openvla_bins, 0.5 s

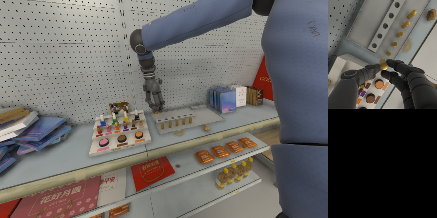R -53 -2 648, 11 89 44, 71 24 -67, 4, tips 0 -14 176, 15 18 179, -15 6 174. Base. Head -18 28. Camera 451, 0 -88 -47

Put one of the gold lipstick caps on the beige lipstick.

65 140 116 126 97 108 0 128 128 128 128 128 128 128 128 128 128 128 128 128 128
